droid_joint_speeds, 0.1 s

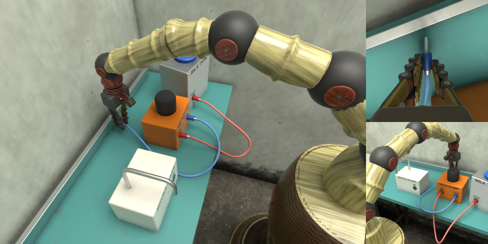R joints 2 51 17 51 -1 56 11, 838 -23 69, 8 -1 -100, -20 -98 -1, 18. Torso joints 244. Base. Camera 352 452 749, 28 -62 -74, -92 -39 -2

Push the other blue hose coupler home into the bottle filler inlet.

[-0.21, -0.35, 0.10, 0.30, 0.00, -0.02, 0.10, 1.00, 0.000, 0.000, 0.000, 0.00]
